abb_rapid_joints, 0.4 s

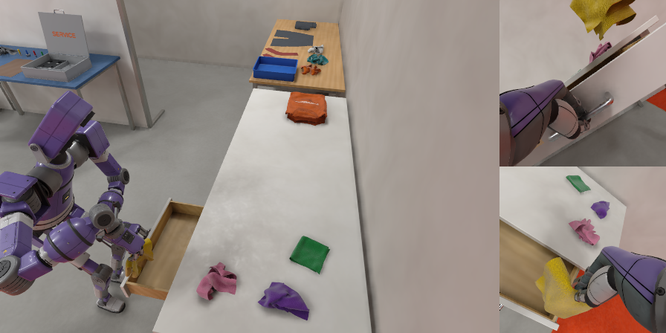R joints 114 59 -71 115 -106 91 -125, 495 -222 976, -26 1 -96, 96 -5 -26, 0, tips 14 36 125, 21 49 125, 8 52 126, -13 47 122. L joints 35 20 -75 112 -59 -79 82, 374 -18 712, 53 0 -85, -85 0 -53, 0, tips 16 -43 123, 22 -53 126, 2 -48 125, -12 -53 122. Torso joints 373. Base. Camera 1027 -752 1956, -13 74 -66, 98 19 2
T_ROB_R: MoveAbsJ [114.3,59.4,-71.2,114.6,-105.7,91.4,-124.6], vmax, fine, tool0;
T_ROB_R: g_MoveTo 0.0;
T_ROB_R: Set_thumb [14.1,35.5,124.8];
T_ROB_R: Set_index [20.9,48.6,125.1];
T_ROB_R: Set_middle [7.5,51.8,126.4];
T_ROB_R: Set_ring [-12.8,47.3,121.9];
T_ROB_L: MoveAbsJ [35.0,20.5,-75.0,112.0,-58.7,-78.6,82.2], vmax, fine, tool0;
T_ROB_L: g_MoveTo 0.0;
T_ROB_L: Set_thumb [15.7,-43.1,122.6];
T_ROB_L: Set_index [21.9,-52.8,125.9];
T_ROB_L: Set_middle [2.4,-47.8,124.6];
T_ROB_L: Set_ring [-12.4,-53.1,121.6];
Set_torso [372.8];
Set_base [0.0,0.0,0.0];

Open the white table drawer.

T_ROB_R: MoveAbsJ [114.3,59.6,-71.1,114.9,-105.6,91.4,-124.5], vmax, fine, tool0;
T_ROB_R: Set_thumb [19.9,74.2,105.2];
T_ROB_R: Set_index [18.5,27.1,113.9];
T_ROB_R: Set_middle [4.7,38.4,119.0];
T_ROB_R: Set_ring [-12.8,48.0,121.8];
T_ROB_L: MoveAbsJ [33.2,20.4,-76.0,114.2,-59.4,-80.2,80.5], vmax, fine, tool0;
T_ROB_L: Set_thumb [19.6,-72.0,107.3];
T_ROB_L: Set_index [19.4,-30.1,114.6];
T_ROB_L: Set_middle [4.7,-39.7,120.0];
T_ROB_L: Set_ring [-11.6,-48.2,119.4];
Set_base [0.2,0.1,0.0];
